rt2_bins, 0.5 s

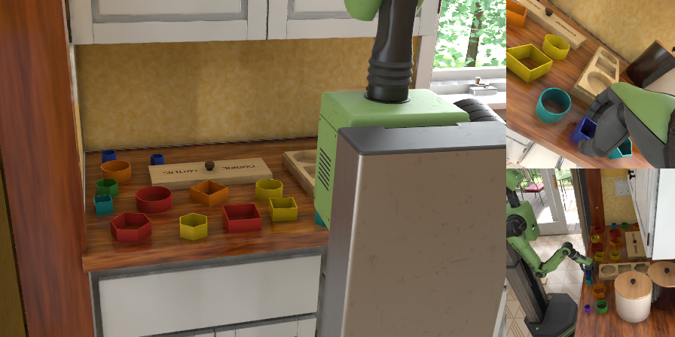R 487 -149 35, 0 0 -100, 100 3 0, 36, tips 15 21 124, 24 72 125, 6 73 125, -10 41 66. Base. Camera -776 372 710, 90 -18 -39, -19 -98 2

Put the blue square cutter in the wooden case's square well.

0 128 128 128 128 128 128 178 128 127 128 128 126 128 128 123 128 128 128 128 128 128 128
